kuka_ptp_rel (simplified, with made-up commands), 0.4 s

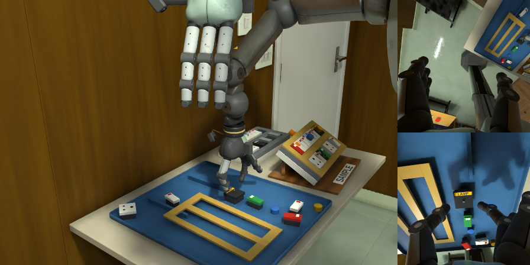R joints 86 34 -118 101 -62 -9 -89, 473 -188 64, -1 -2 -100, -43 -90 2, 54, tips 0 -36 145, 23 103 129, 0 35 146, -23 96 135. L joints -25 137 50 124 -74 41 -110, 418 247 457, 0 0 -100, 0 -100 0, 126, tips 0 76 145, 23 -74 147, 0 -74 147, -23 -74 147. Torso joints 888. Base. Camera 279 813 598, 27 -90 -35, -96 -28 -2

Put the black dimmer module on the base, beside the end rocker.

R: PTP_REL {A1 -2.41, A2 -1.12, A3 -0.67, A4 -2.76, A5 2.02, A6 -0.96, A7 -1.48}
R: GRIP(53.7)
